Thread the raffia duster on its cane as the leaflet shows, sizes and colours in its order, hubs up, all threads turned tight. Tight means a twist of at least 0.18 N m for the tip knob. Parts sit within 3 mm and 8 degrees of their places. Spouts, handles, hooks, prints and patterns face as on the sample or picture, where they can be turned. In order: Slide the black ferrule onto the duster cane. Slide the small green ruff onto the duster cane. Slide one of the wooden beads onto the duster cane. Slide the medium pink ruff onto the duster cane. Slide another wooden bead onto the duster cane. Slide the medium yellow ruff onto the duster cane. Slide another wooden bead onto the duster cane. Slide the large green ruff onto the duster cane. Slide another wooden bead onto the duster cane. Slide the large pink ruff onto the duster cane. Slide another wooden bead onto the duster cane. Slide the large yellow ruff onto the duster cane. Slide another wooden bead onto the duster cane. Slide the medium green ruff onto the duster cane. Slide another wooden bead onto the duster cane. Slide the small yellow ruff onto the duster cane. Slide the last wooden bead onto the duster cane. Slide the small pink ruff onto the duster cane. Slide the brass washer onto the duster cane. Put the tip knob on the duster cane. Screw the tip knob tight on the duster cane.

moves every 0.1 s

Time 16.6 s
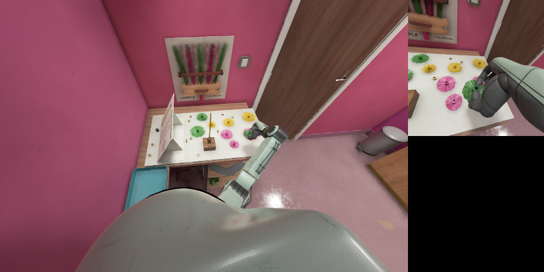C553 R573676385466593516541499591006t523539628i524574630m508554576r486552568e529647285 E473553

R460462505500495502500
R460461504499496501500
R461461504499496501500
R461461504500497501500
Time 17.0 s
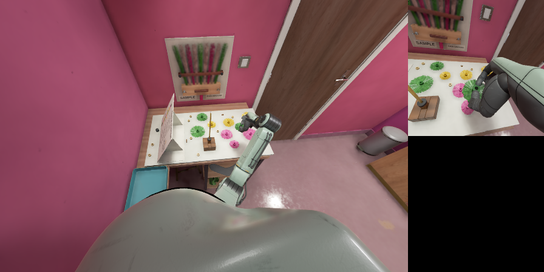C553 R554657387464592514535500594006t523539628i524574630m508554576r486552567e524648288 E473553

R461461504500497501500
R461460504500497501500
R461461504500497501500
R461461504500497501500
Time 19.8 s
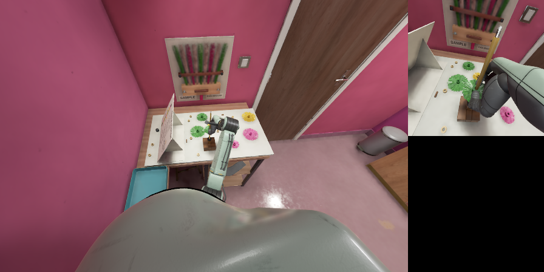C553 R508670392461592507520501598006t523538628i524574630m508554579r486551570e504655283 E473553

R500546500t501506498
R500542499m500500498r500501498
R500536499t500504498m500500499
R500527500t500501499i500498499m500500501r500500501
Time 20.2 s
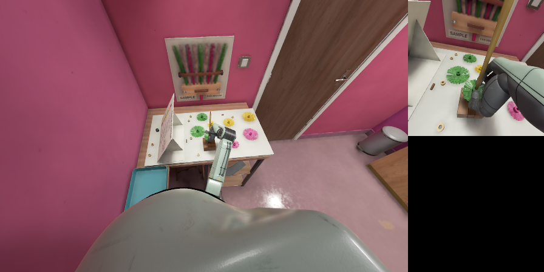C553 R508690391461592507520501598006t523539628i524574630m508554576r486552568e502658277 E473553

R500516500t500499500i500500499m500500501
R500508500i500501500
Rt500499500i500501500
Rt500499500i500501500
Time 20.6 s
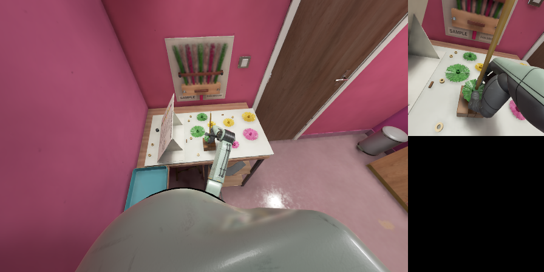C553 R508694392462592508520500598008t523537628i524575630m508554577r486551569e502658276 E473553

Rt500497500i499503500
Rt500494501i499506500m500499503r500499502
Rt500496500m500499507r500498506
Ri500502500m500499509r500499506
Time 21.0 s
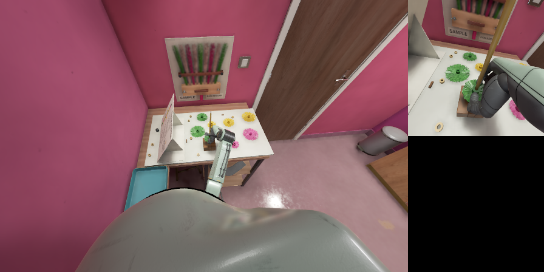C553 R508693392462592508520500598015t523532629i523580630m508553582r487550573e502658276 E473553

Ri500501500m500500507r500499506
R508497498t500497500i500502500m500500505r500499505
R519493495m500500503
R520491484500499498500t500498500m500500502
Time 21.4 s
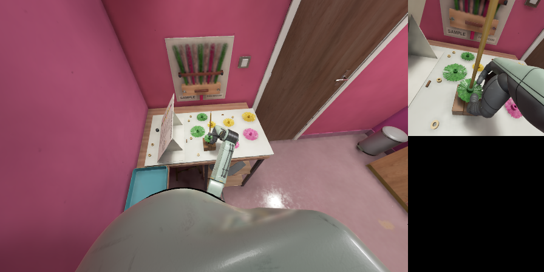C553 R514691390462592508520500598018t523530628i523582630m508552589r487549579e503658276 E473553

R513491469499498496500r500500501
R500493458499497495500
R487495453499496494500
R473500461499493492500
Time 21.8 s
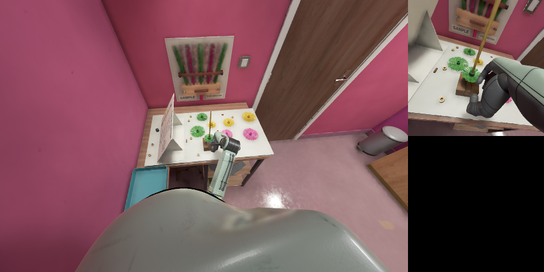C553 R513689374469595506516499599018t523530628i523582630m508553589r487549579e499662264 E473553

R460504476498489491500
R453507495498487490500
R452509511499486491500
R455511523500485493500
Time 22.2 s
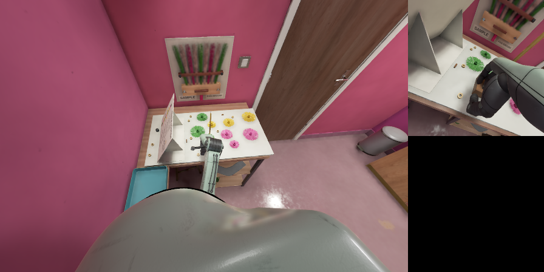C553 R492692371484599499495500600018t523530628i523582630m508553589r487549580e494663260 E473553

R460513531501485493500
R467515537501485494500
R474516541502486495500
R480517544502486496500
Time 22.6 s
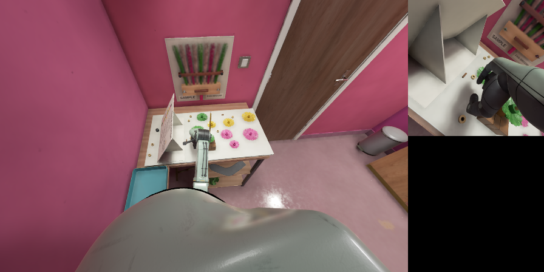C553 R479700388494600497473501596018t523530628i523582630m508553589r487549580e493659274 E473553

R484517544502487496500
R487519541503489496500
R489523535503491497500
R492525525502494499500
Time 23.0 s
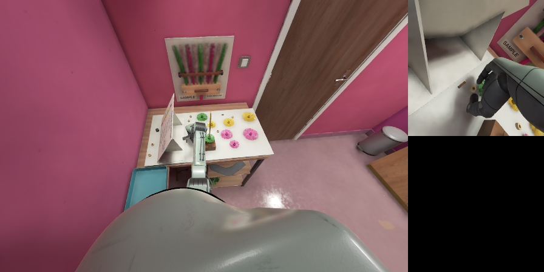C553 R474708403500600498459501591018t523530628i523582630m508553589r487549580e491652292 E473553

R495524514502497500500
R498516506
R500506502501500500500
R501501500
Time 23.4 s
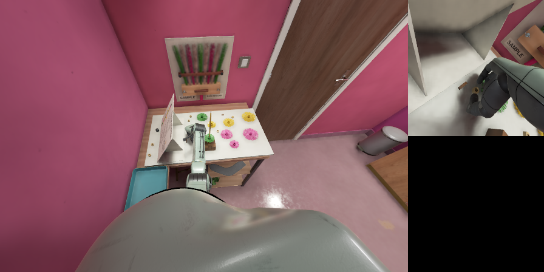C553 R473715407500600500456500590019t523530628i523582630m508553589r487549580e491649297 E473553

hold
hold
R501503503
R502508508
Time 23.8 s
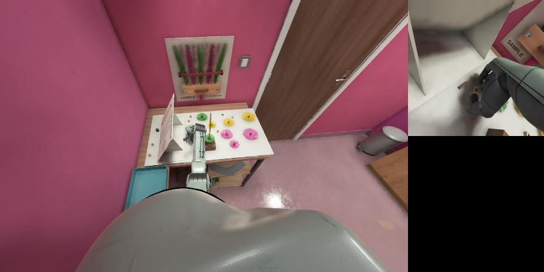C553 R473716408500600500456500590019t523530628i523582630m508553589r487549580e491649297 E473553

R502510508t499504500i500496500
R502511504t500507500i501493500
R501509501t500510500i501490500
R500503500i500495500
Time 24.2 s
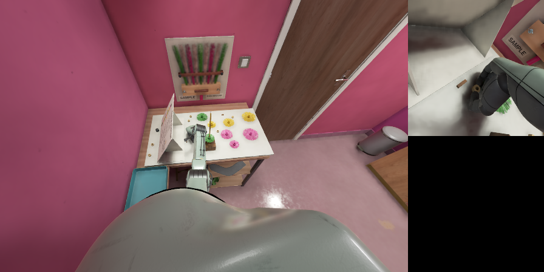C553 R474720410500600500456500590007t522538629i524574630m508553589r487549580e492647300 E473553

Rt500503500i500499500
Rt500495499i500499499r500500499
Rt500497498i500497498m500500496r500500497
Rt501500498i501495498r500500496
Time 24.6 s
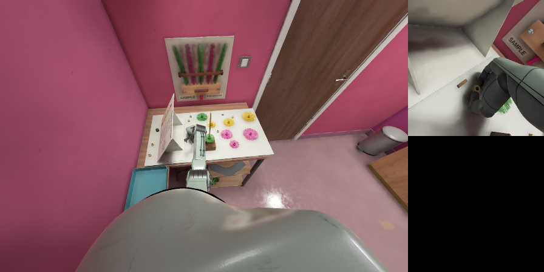C553 R474720409500600500456500590008t522536627i524573629m508553587r487549578e492647300 E473553

Rt501504499i501495499m500500496
Rm500500496r500500497
R500491500t500504499i501496499m500500496r500500497
R500479500t500505499i501495499m500500496r500500497
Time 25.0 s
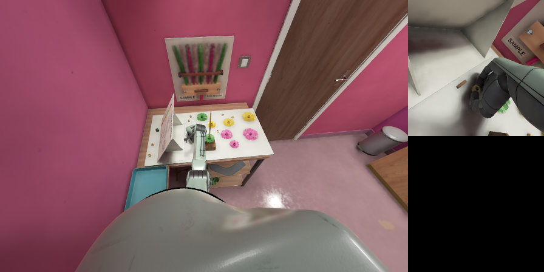C553 R474717409500600500456500590006t523537628i525572629m508553582r487549573e491647300 E473553

R501467498500502500500m500500496r500501497
R502458496500503500500i501494498m500500496r500501497
R502452493500504500500m500500497r500501497
R503449492500506500500t500505498m500501497r500501497
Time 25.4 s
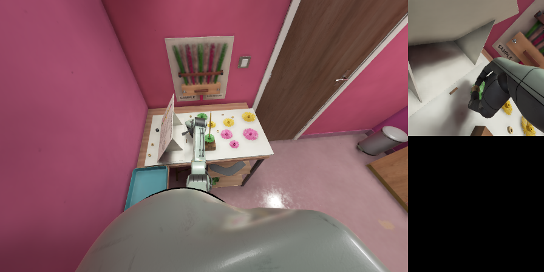C553 R475698407500600501461499592005t523537628i525571630m508553577r487550570e491650296 E473553

R506449491499507500500
R508449491499507500500
R511449492499507500500r500501499
R513449492499507500500
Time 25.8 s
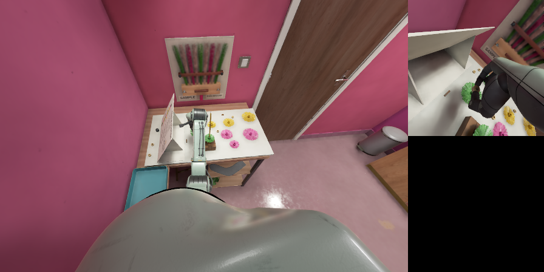C553 R479675403500600501471499596006t522538628i525571630m508554576r487551568e492650295 E473553

R516450492499507500500
R519451492499507500500
R521452493499507500500
R524453493499507500500
